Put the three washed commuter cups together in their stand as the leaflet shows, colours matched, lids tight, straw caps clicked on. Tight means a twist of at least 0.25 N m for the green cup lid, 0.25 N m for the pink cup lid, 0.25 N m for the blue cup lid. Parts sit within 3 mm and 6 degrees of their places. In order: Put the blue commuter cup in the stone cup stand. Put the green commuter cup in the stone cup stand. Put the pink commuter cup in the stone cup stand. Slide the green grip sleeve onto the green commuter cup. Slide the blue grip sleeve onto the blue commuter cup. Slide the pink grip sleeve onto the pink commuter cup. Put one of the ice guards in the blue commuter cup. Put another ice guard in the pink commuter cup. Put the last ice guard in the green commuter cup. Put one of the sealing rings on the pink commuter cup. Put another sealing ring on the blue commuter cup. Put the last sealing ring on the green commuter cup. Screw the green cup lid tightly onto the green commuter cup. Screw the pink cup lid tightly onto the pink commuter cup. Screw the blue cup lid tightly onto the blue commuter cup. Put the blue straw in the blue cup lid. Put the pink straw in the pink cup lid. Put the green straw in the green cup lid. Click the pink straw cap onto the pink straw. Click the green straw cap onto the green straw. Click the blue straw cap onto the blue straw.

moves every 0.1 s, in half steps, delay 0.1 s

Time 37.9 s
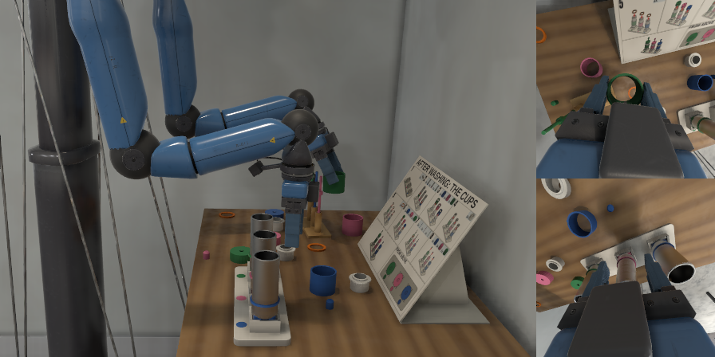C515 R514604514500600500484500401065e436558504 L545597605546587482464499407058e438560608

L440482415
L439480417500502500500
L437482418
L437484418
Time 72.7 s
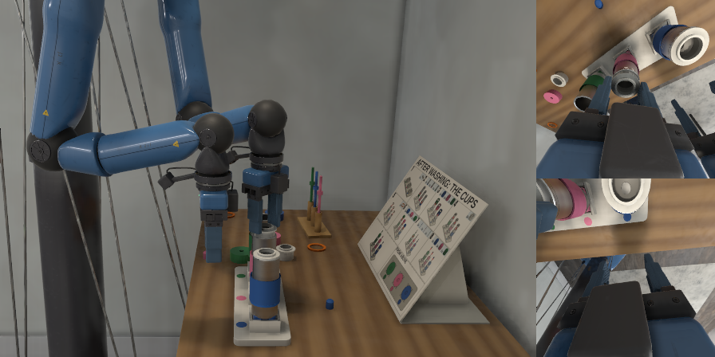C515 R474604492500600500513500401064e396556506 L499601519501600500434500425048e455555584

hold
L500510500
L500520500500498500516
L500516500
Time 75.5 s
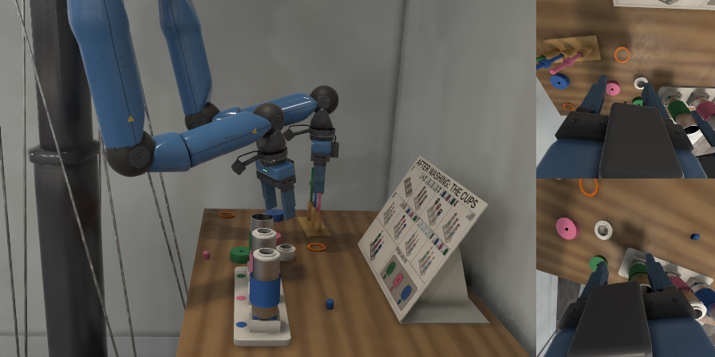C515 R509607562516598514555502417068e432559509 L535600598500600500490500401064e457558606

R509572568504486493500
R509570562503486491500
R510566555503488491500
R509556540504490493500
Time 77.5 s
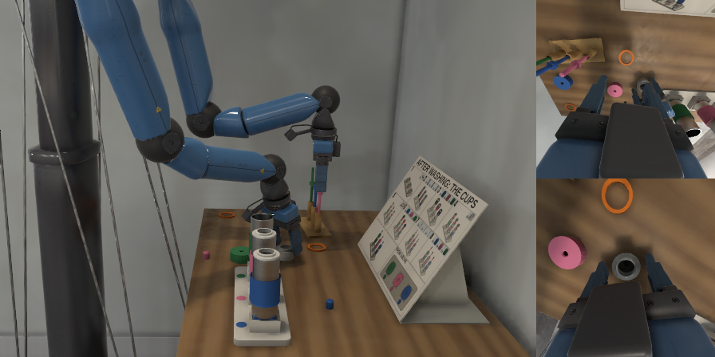C515 R515637582522596520567500426068e444554522 L536600600500600500492500400064e458558606

hold
hold
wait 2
R500498500
R500486500
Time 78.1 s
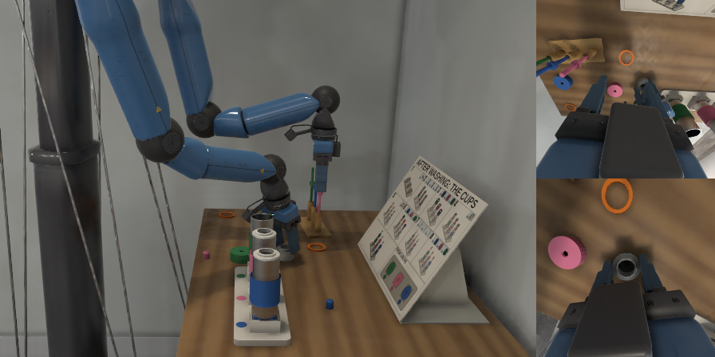C515 R515637582522596520567500426048e444554522 L536600600500600500492500400064e458558606

R500472500
R500462500
R500458500
R499474501
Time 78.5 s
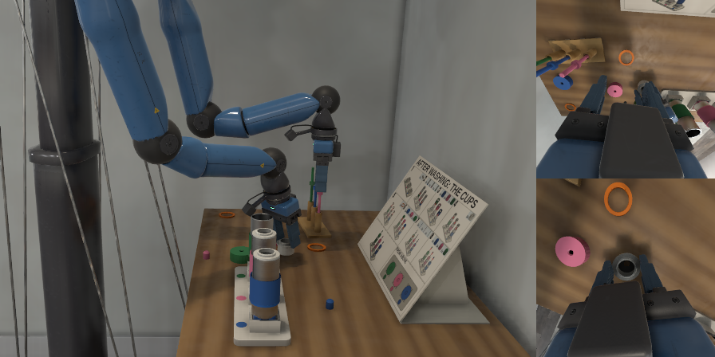C515 R515632582522596520567500426048e442555521 L536600600500600500492500400064e458558606

hold
R500500500
hold
R499496499 L500504500500500500503
R494478489 L499522499
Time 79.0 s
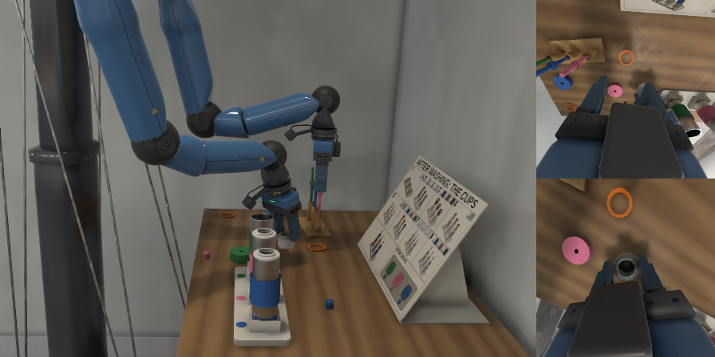C515 R515628582522596520567500426048e442555520 L536601600500600500492500400064e458558606

R487456479 L499544499500502500500
R484438470500502500500 L499562499500504500500
R480428463 L499576499
R479422459501502501500 L500584497500502500500
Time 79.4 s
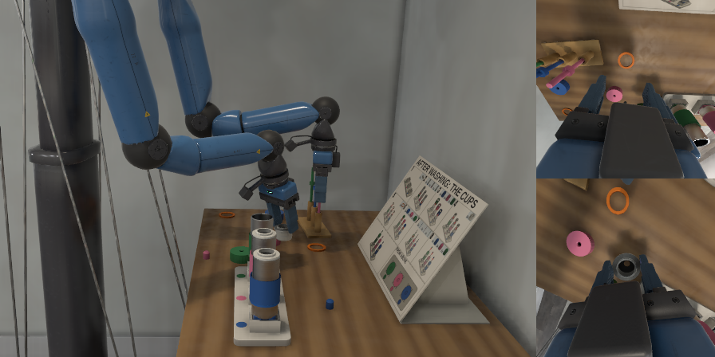C515 R512618577522595520567500426048e435558514 L536612600500600500490500400067e456558606

R480420458501502501500 L501584499500504500500
R479420456500502500500 L501578499
R477422452500502500500 L500570500500502497500
R473430445499502501500 L500556500500502497500
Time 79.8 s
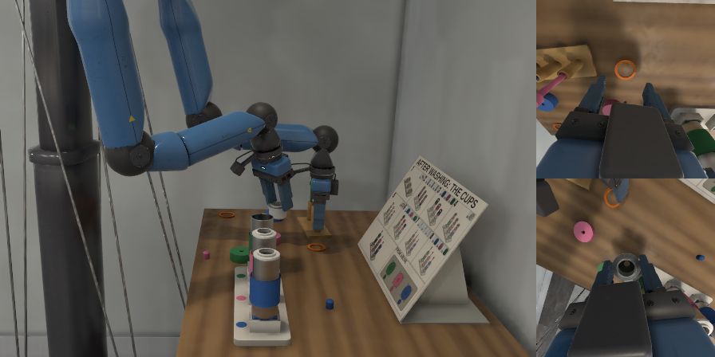C515 R507600567523595520566500425048e429559508 L536630599499600500488500401067e458558606

R470442437499502501500 L500540500
R470462431 L499520499
R470484431499502501500
R478508448 L500500500
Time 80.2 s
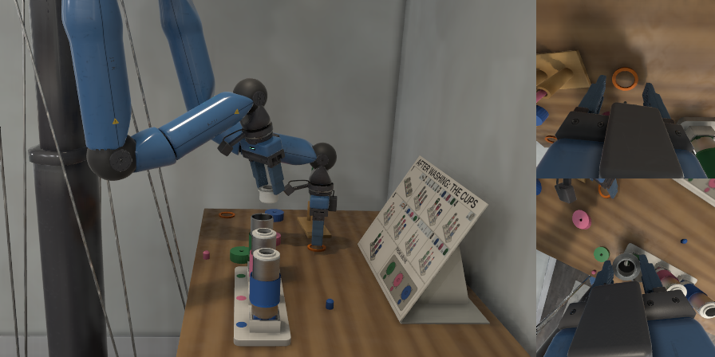C515 R500589553523595520565501424048e421560502 L536638599500600500487500401067e459557606

R489522472
R497518489
hold
R500500500
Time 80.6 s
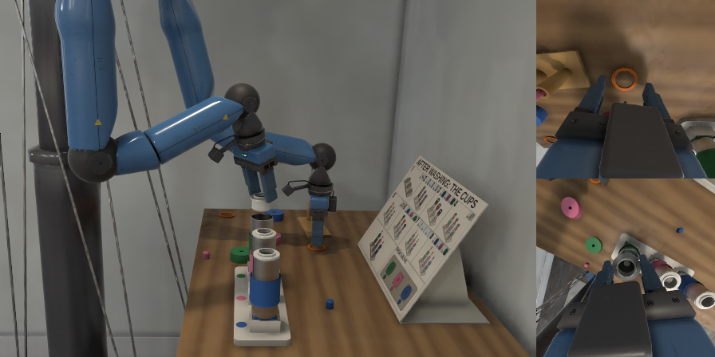C515 R498592547522596520564501423048e417560500 L536638599501600500487500401067e459557606

R500498500499500499500
hold
hold
R500514500 L499512501
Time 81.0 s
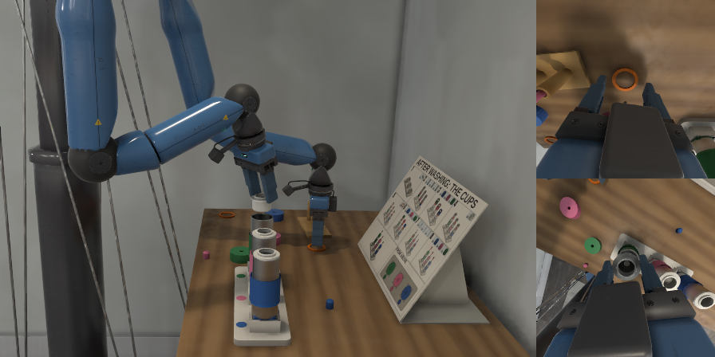C515 R498592547523596519564500423048e417560500 L536638599501600500487500401067e459557606

R503526500 L499526501
R503528500 L499526501
R501524499 L499522501
R499520499 L500512500
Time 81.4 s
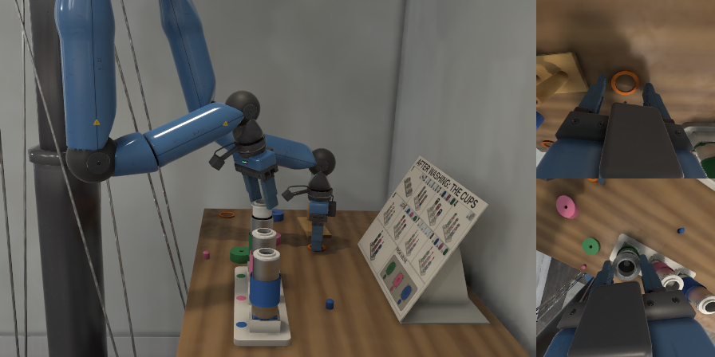C515 R498597547523596519564500423048e416560500 L536643599500600500487500401067e461557606

R497516500 L499502499
R499510501
R500502500
hold
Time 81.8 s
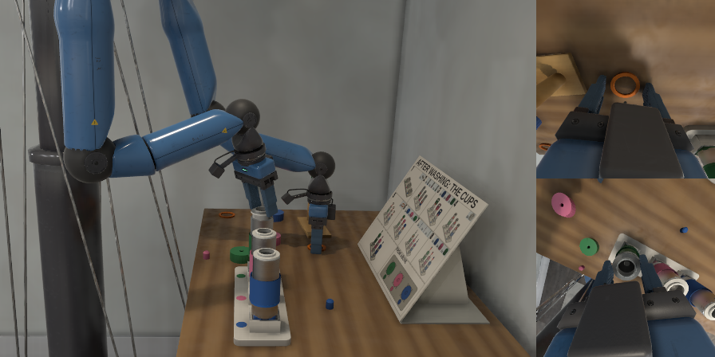C515 R498600547523596519564500423048e415560499 L536644599501600500487500401067e461557606

L500500500499500501472
hold
hold
hold
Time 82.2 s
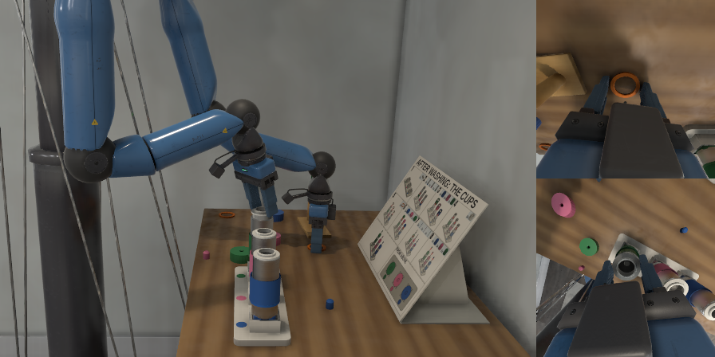C515 R498600547523596519564500423048e415560499 L536644599500600500487500401050e461557606

hold
hold
L500498500
L500486500
L500472500
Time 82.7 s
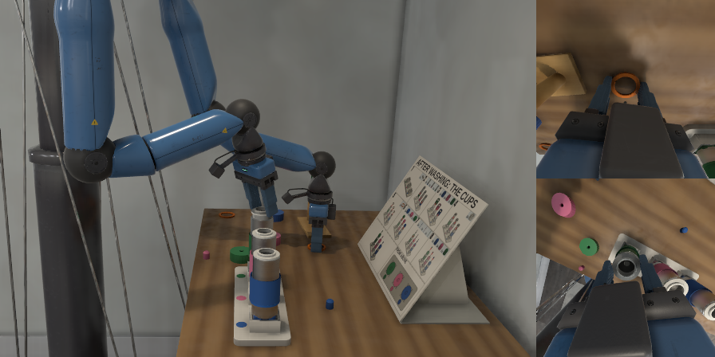C515 R498600547523596519564500423048e415560499 L536643599500600500487500401048e460557606

L500462500
L499460501
L499474501
hold
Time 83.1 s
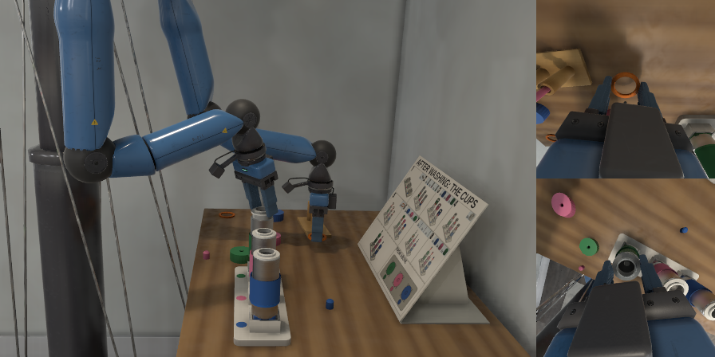C515 R498600547523596519564500423048e415560499 L536635599500600500487500401048e458558606

hold
L501500499
hold
hold
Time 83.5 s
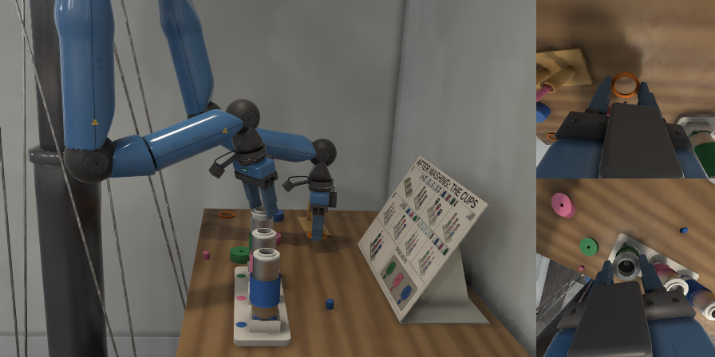C515 R498600547523596519564500423048e415560499 L536635599500600500487500401048e458558606

R500508500
R500516500501500501516
R500514500
hold
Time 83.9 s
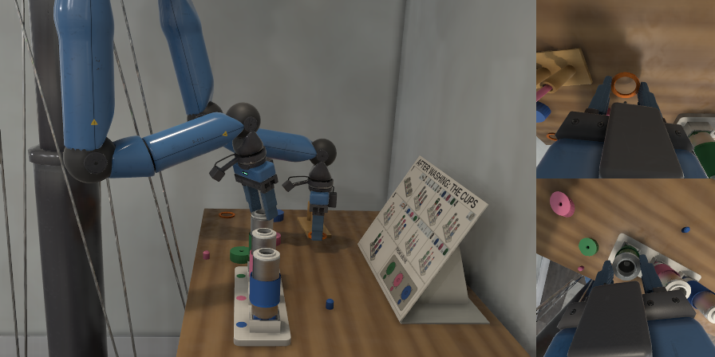C515 R498602547522596519564501423048e415560499 L536635599500600500487500401048e458558606

hold
hold
hold
R497494497 L497496497
R493472490499502501500 L493486479500504500500
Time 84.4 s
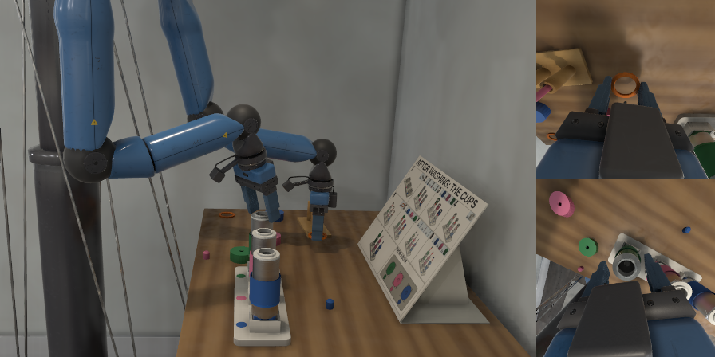C515 R498602547522596519564501423064e415560499 L536635599500600500487500401048e458558606

R490454476497504503500 L484474456500506500500
R494458443497506506500 L478460436500506500500
R501474411496508510500 L474452424500508500500
R505488395496510510500 L473450417500508500500
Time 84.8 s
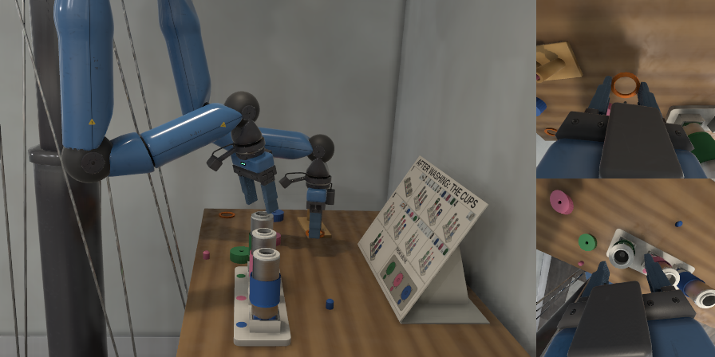C515 R497595540520596518562501422064e414559499 L533630591500600500484500401048e455558605

R508496392496510510500 L471450415499508501500
R509500391494508511500 L471448415499508501500
R512502391494508509500 L473448414497508500500
R512502391494510509500 L473448414497510500500
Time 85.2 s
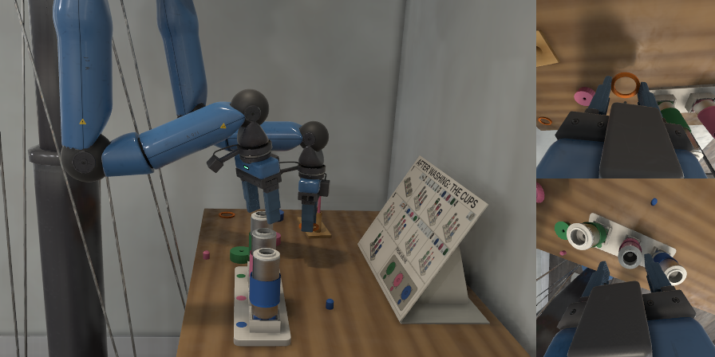C515 R498593517513598514557504418064e414559501 L526618572501600500478500403048e452559603

R511502390493510510500 L471448415499510501500
R511502390492508509500 L470450414499508501500
R511504390493508507500 L467450414499508501500
R512510391493510507500 L464452414499510501500
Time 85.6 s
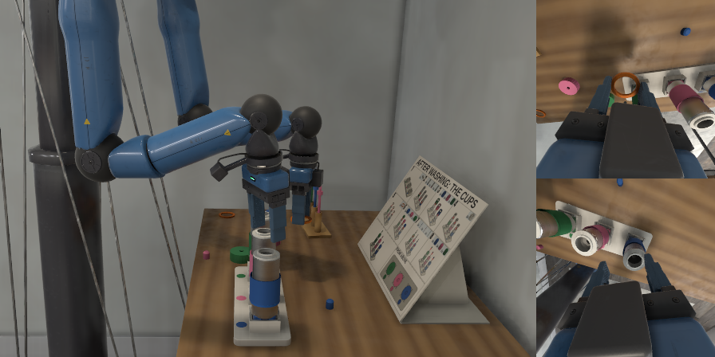C515 R501594490507599509550504414064e423560501 L519605551501600499470499404048e454558597

R512518394492510509500 L460456415500510500500
R512528400490508507500 L453460417500508500500
R512536411490508507500 L447466420499508501500
R508536432492508506500 L446474424499510501500
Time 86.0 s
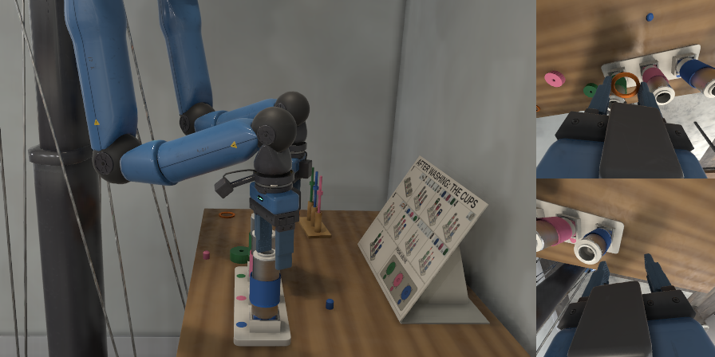C515 R503598470503600505545503411064e430559498 L510597534501600499465500406048e456557591

R505528452 L450482431499510501500
R504516473496502501500 L460502452500508503500
L477520472500506503500
L490518490501504501500
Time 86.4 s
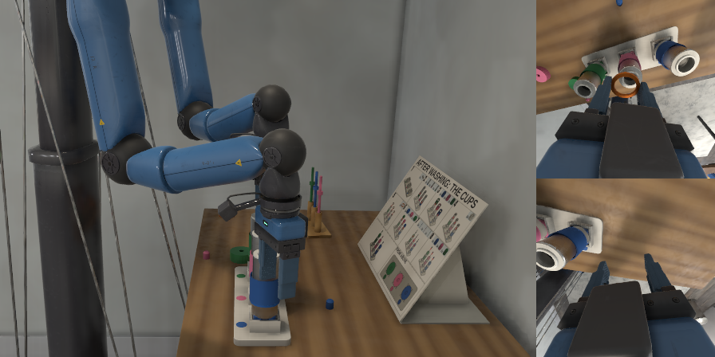C515 R504604458499600501541501409064e434558494 L499594519500600500458499409048e456555584

R501498501499500499500
L500500500
hold
hold
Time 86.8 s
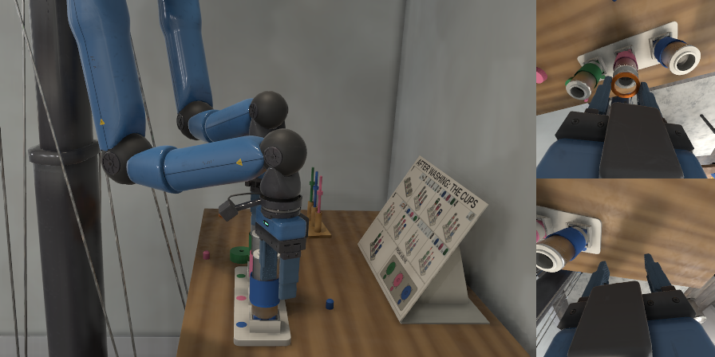C515 R504604458500600500541500409064e434558495 L498596518499600500457500410048e455555583

L500508500
L500518500
R499500501 L501520501
L501520501499500501500
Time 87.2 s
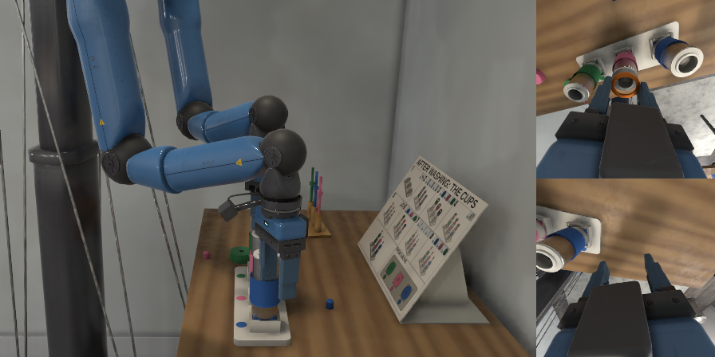C515 R504604458500600500541500409064e434558495 L498599518499600500457500410048e455555584

L499518501
L499514501
L500508500
hold
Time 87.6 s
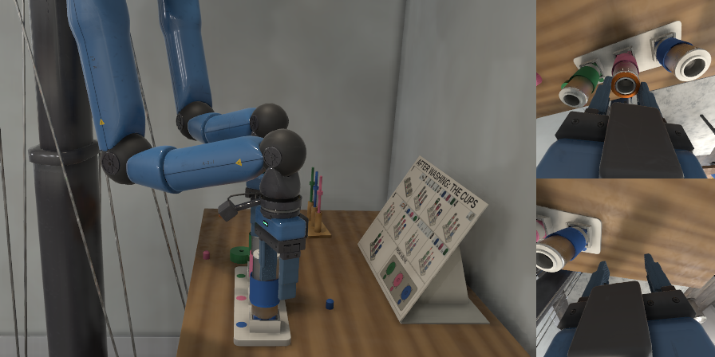C515 R504604458500600500541500409064e434558495 L498602518499600500457499410048e455555584

hold
L500500500500500500516
hold
hold
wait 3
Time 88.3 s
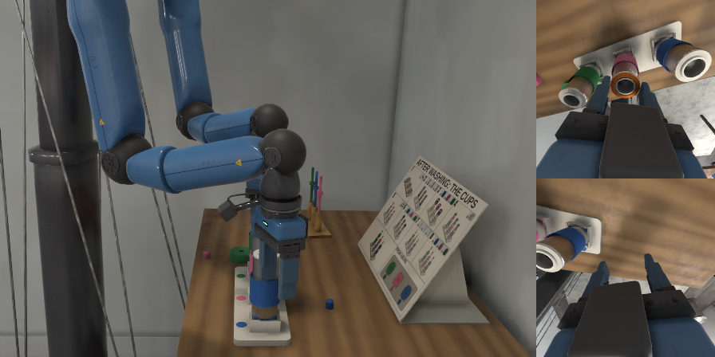C515 R504604458500600500541500409064e434558495 L498602518499600500457499410060e455555584

R501488499499500496500 L503486506501498499500
R501470499496500490500 L510464513500496494500
R501456499491500486500 L523458534499496493500
R504448499491500483500 L541468563500494492500
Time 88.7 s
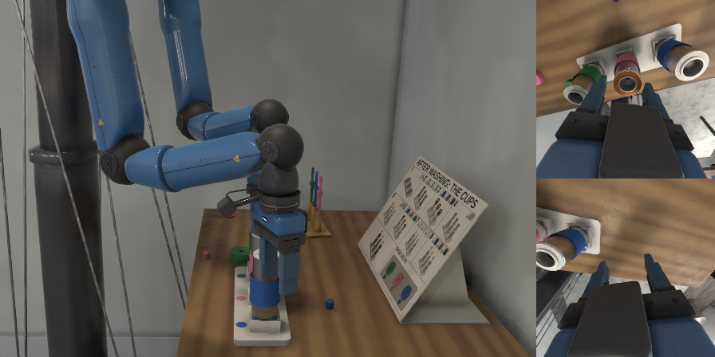C515 R504600458505600498541496409064e432559496 L500597520501600499458500409064e455556586

R506448500491500483500 L554482582499494490500
R503458500491500486500 L556492589499494490500
R503472500496500490500 L557496590500494492500
R501488499499500496500 L559496589500494492500
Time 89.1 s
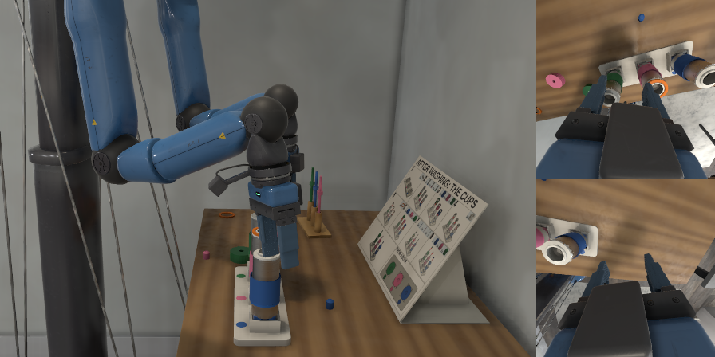C515 R505589458517598491540485409064e429559497 L512594538508600498462502407064e453558595

L560496587499494490500
L560498587499496490500
L559498589500496492500
L559500589500494492500
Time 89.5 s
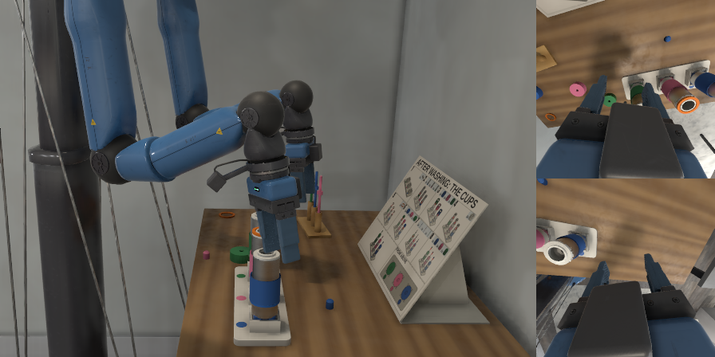C515 R505589458518598491540484410064e428559497 L525593558515599497466502406064e452559601

L559500589500494492500
L559500589500496492500
L559498589499496490503
L561498589499494490500
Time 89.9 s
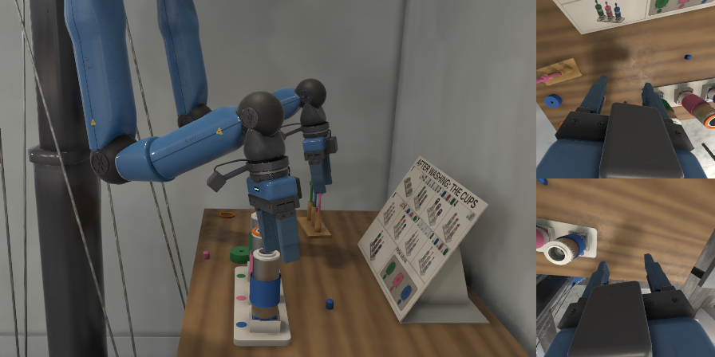C515 R505589458518598491540485410064e428559497 L538593578520598497470503405064e454558604

L560500587500494492500
L559500589500496492500
L560500590499496490500
L560500590497494492500
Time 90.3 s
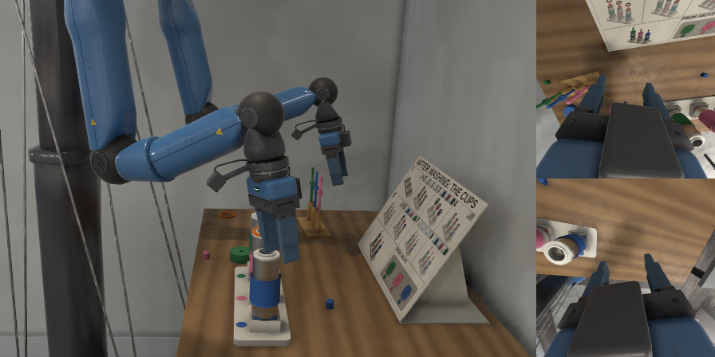C515 R505589458518598491540485410064e428559497 L550593595526597496473504404067e458558606

L559498589499494493500
L560498587500496492500
L560500587499496490500
L559500589497496492500
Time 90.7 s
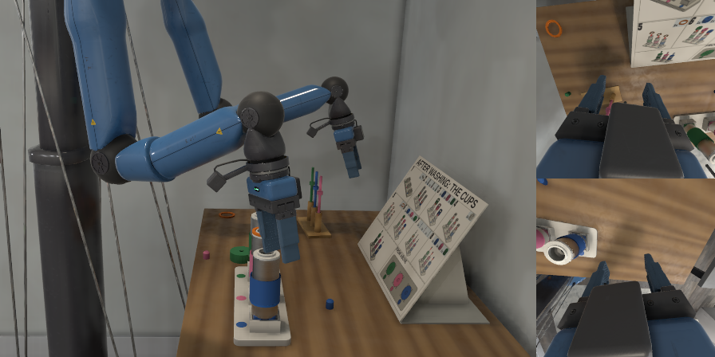C515 R505589458518598491540485410064e428559497 L564593617533594495477503403067e469555612

L559498589499494493500
L559498589499494493500
L559498589497496492500
L559498589499496490500
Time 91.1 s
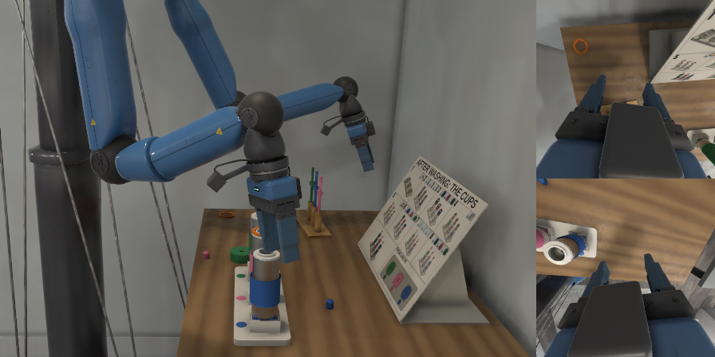C515 R505589458518598491540485410064e428559497 L578593637538592495481502402067e481549620

L559498589499496490500
L559498589497494492500
L557498585497494492500
L554496579499496493500
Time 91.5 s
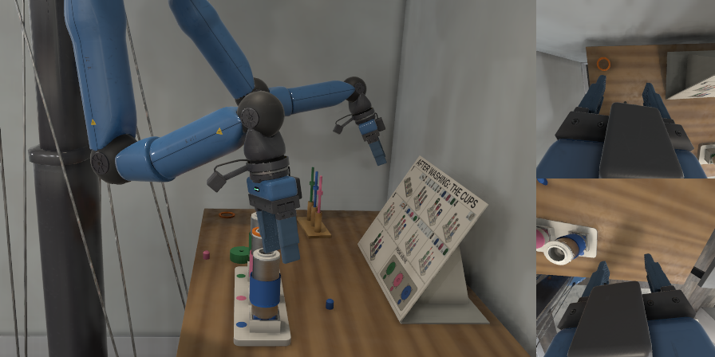C515 R505589458518598491540484410064e428559497 L591593657544590494485501401067e493539631

L544496566500498494500
L533498549499498496500
L520498528499498496500
L510496510
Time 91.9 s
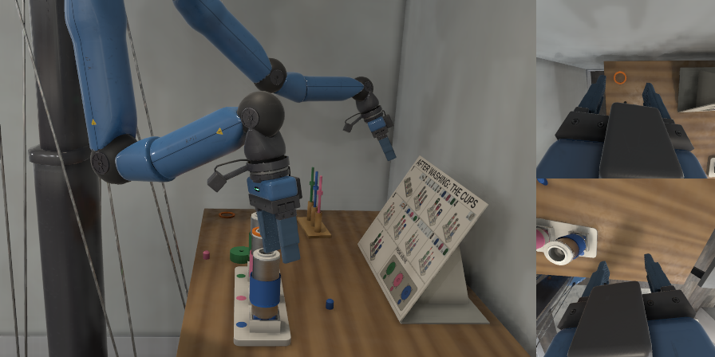C515 R505589458518598491540484410064e428559498 L599593670547588493487500401067e501527639

hold
hold
hold
L500500500
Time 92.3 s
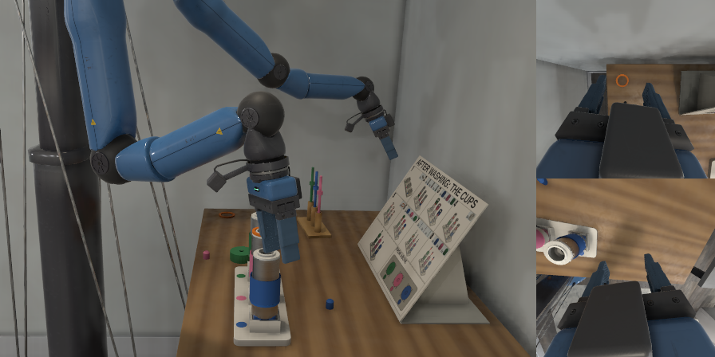C515 R505589458518598491540485410064e428559497 L600593671548588494487500401067e502527639

hold
R500506500e500506500 L500506500e500506500
R500516500e500518500 L499516499e500518500
R500528500e500530500 L499528499e500530500
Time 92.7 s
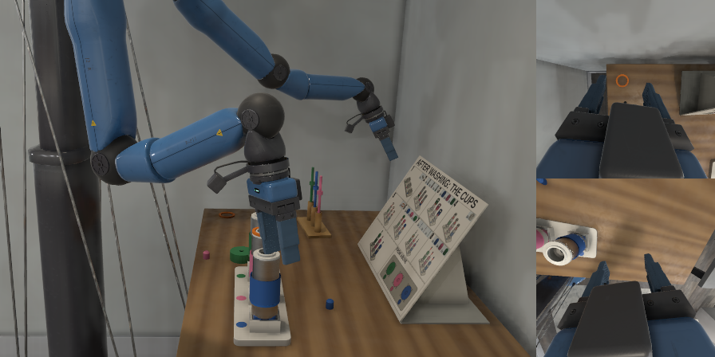C515 R505590458518598491540484410064e428560497 L600594671548588494487500401067e502527639

R500538500e500538500 L500538500e500536500
R500548500e499540501 L501548501e503536500
R500550500e496540501 L500550500e504536501
R500542500e499540501 L500544500e501538501
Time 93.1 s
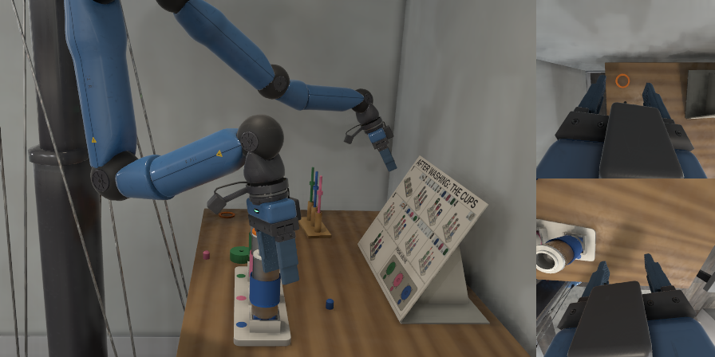C515 R505601458518598491540485410064e428569498 L600605671548588494487500401067e502537639

R500538500e500540500 L500538500e500540500
R500538500e500540500 L500536500e500540500
R499538499e500540500 L499536499e499542499
R499538499e500540500 L500538500e500540500
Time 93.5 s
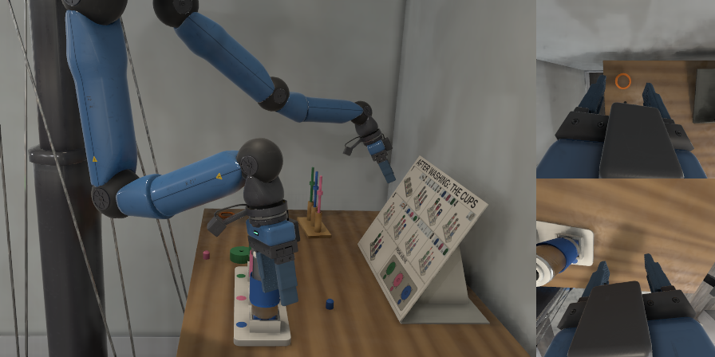C515 R505610458518598491540484410064e428578498 L600614671548588494487500401067e502546639

R500538500e500540500 L500540500e500540500
R500540500e500540500 L499540501e500540500
R500538500e500540500 L499538501e500540500
R499538501e500540500 L500536500e500540500
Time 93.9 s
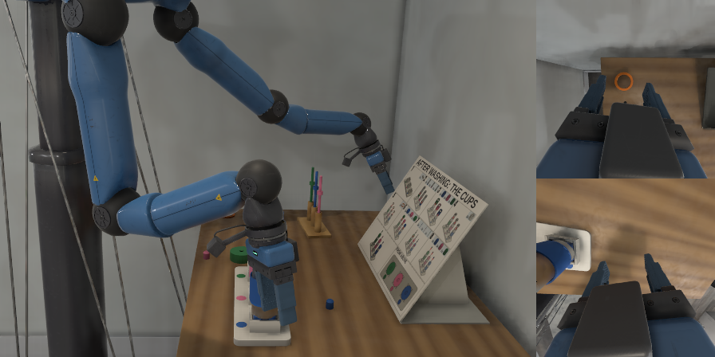C515 R505619458518598491540484410064e428587498 L600623671548588494487500401067e502555640

R500538500e500540500 L500538500e500540500
R500540500e500540500 L499540499e500540500
R500538500e500540500 L500538500e500540500
R500536500e500540500 L500536500e500542500
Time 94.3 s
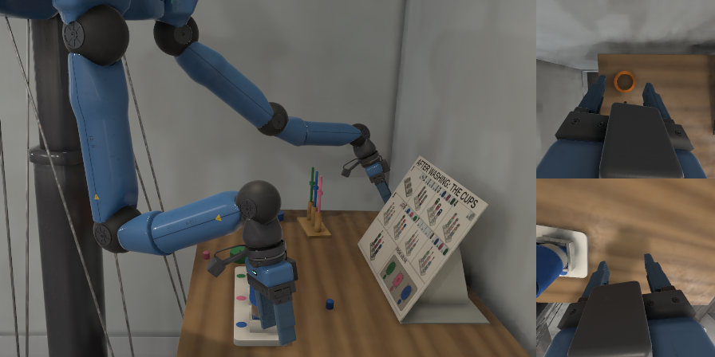C515 R505628458518598491540485410064e428596498 L600632671548588494487500401067e502564639

R500528500e504540499 L500528500e499542499
R500518500e504530499 L500518500e499534499
L500508500
hold
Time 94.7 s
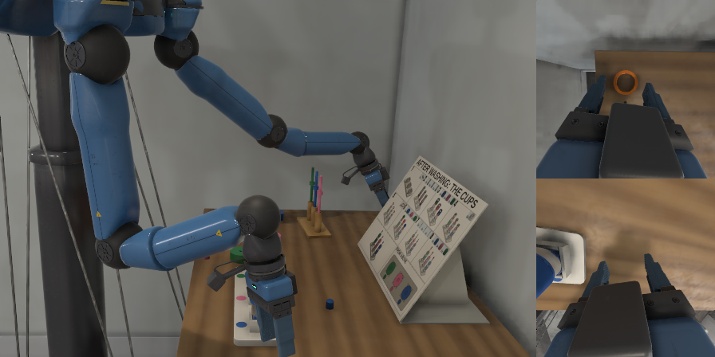C515 R505632458518598491540485410064e429603497 L600636671548588494487500401067e502570639

hold
R497502500
hold
L500502500
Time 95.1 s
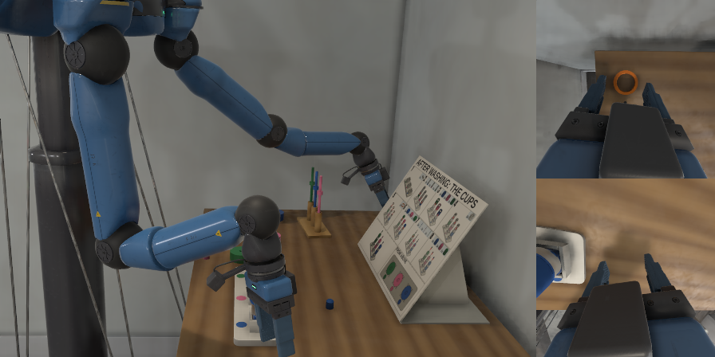C515 R505632458518598491540484410064e428602497 L600636671548588494487500401067e502570639

L507512496
L516524493
L517530494
L514526497
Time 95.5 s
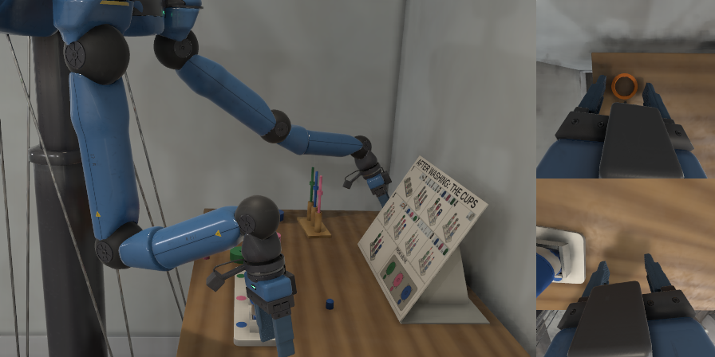C515 R505632458518598491540484410064e428602497 L603641670548588494487500401067e506564641

hold
R500500500 L500502500
hold
L499500501500500500472
